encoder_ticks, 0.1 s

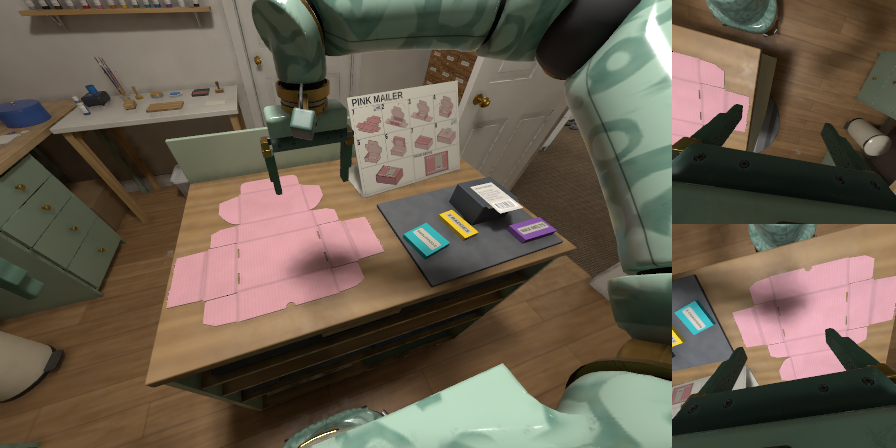R joints 126 23 -105 94 -97 104 -147, 476 -86 1113, 0 0 -100, 0 100 0, 110. L joints 115 75 -90 116 147 -128 89, 401 367 1084, 0 0 -100, 0 100 0, 110. Torso joints 315. Base. Head -18 47. Camera 151 -25 1350, 65 -21 -73, -31 -95 0
3485,2312,857,3112,946,3233,379,110,3354,2898,1022,3367,3724,586,3055,110,315,0,0,2048,1842,2583

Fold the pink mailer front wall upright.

3485,2312,857,3112,946,3233,379,110,3341,2882,1027,3374,3702,616,3059,110,315,0,0,2048,1843,2583
